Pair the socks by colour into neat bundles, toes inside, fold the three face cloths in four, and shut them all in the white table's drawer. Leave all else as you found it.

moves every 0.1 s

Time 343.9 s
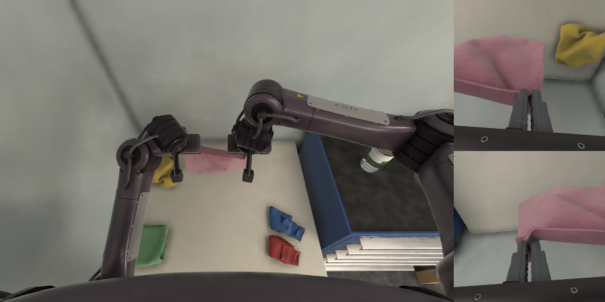C555 R515638347501590544400501500004e586570303 L469637347500590544400500499004e446625248 E500554

R504527491491500499500e496490504 L499527493491499501500
R505529489490500498500e495493504 L501529489490499501500
R505526485490500498500e496500502 L501526485490499501500
R506523478490500499500e500505499 L501523478491499501500
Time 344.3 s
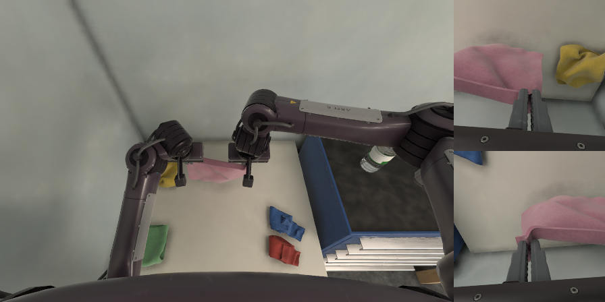C555 R516649342501595531400502500004e585568304 L470649342499595531400499499004e449626246 E500554

R507521473491500499500e501499500 L502521473492499501500
R508520471492500499500e501501499 L502520472492499501500
R507520473492500499500e501506498 L501520474492500501500
R507522474492500499500 L501521475493500500500
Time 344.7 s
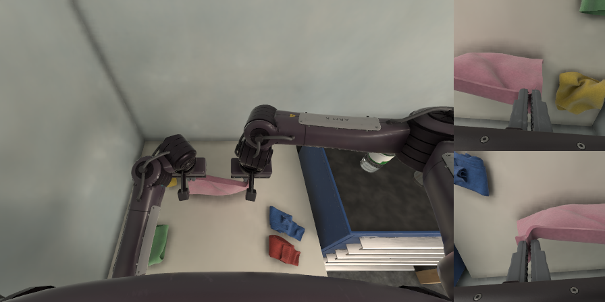C555 R518658331501598519400501500004e586569303 L472658332499598520400499499004e451626240 E500554

R506523475492500498500 L501522476493499500500
R505522476493500498500 L500522476493499501500
R505522475493500499500 L499522476493500501500
R504523475494500499500 L498522477494500501500
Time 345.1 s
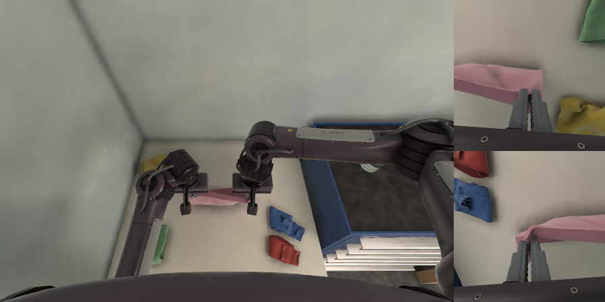C555 R519667321501600509400501500004e587575301 L473667321500600510400500499004e451626233 E500554

R504523476494500499500 L497523477495499501500
R503523476495500499500 L497523477495499501500
R503523476496500499500 L497523477495500501500
R503523477496499498500 L497523477496500501500
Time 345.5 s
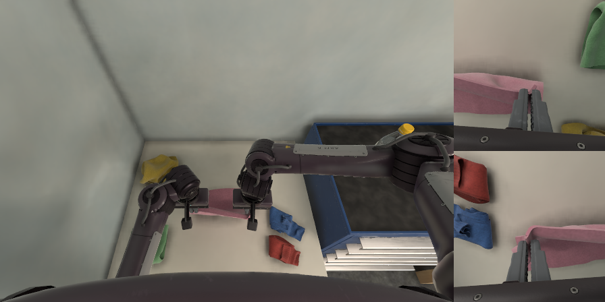C555 R519677311501600502400501501004e586581299 L473677312500600502400500499004e448626227 E500554

R504523477495499498500 L497523477496500501500
R504523477495499499500 L497523478496499501500
R504522479496500499500 L497522480496499501500
R504514487 L497514487
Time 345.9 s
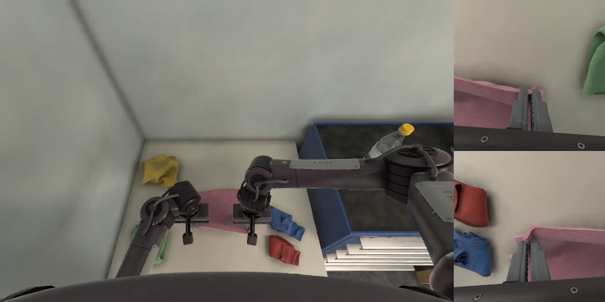C555 R520686302501600496400501501004e586586297 L473687303500600496400500499004e444626223 E500554

L496505495
R503501498499499499500
hold
R504501499
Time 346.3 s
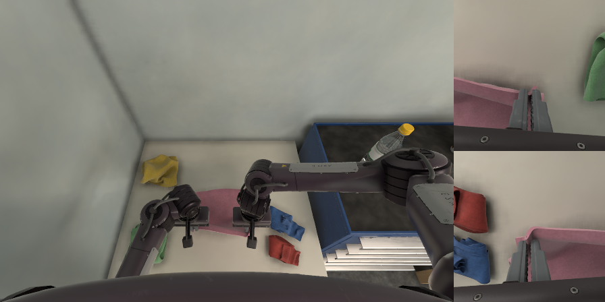C555 R519687301501600495400501500004e585587296 L473688301500600496400500499004e443625222 E500554

hold
hold
R504509494 L497509494499500501500
R504517489498499498500 L497517489
R504519485 L496519486498499501500
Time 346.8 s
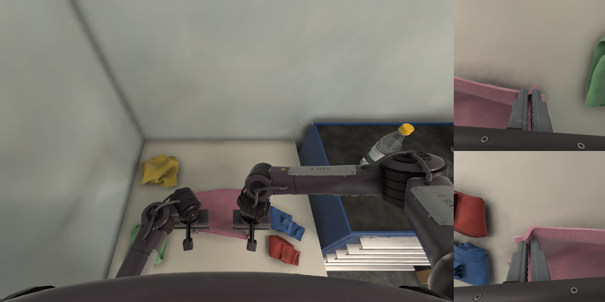C555 R519691299501600494400501500004e585589295 L473691299500600495400500499004e441625222 E500554

R504518485498500499500 L496518486
R504518484 L497518485498500501500
R504518484498499499500 L496517485
R504517483498499498500 L496517484498500501500e487499503
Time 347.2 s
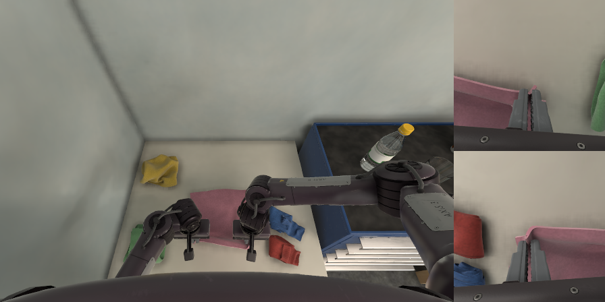C555 R520699293501600491400501501004e584593293 L473699293500600492400500499004e437625220 E500554

R504516483498499498500 L496516484e487498503
R505515483 L496515484
R505514483500499499500 L496514483
R505514481501499499500 L496514482501499502500
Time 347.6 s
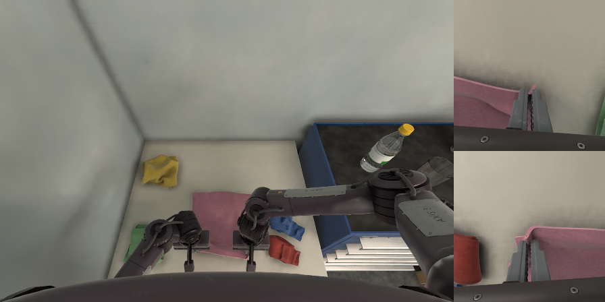C555 R520705286501599490400501500004e583597290 L474705286500600491400500499004e431624220 E500554

R505513481 L496513482
R504508487 L495508488501500501500
hold
hold
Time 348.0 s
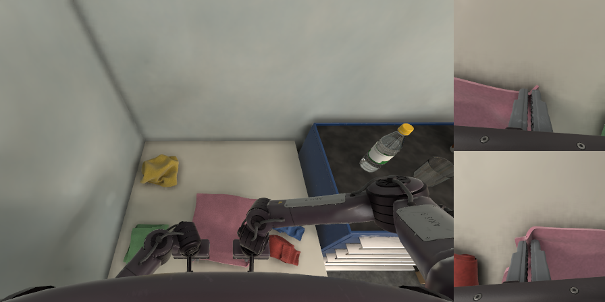C555 R520708281501600491400501500004e583599289 L473708282500600492400500499004e426622219 E500554

hold
R504504499 L497503500
R504508498501499499500 L498505499499500502500
R503508498
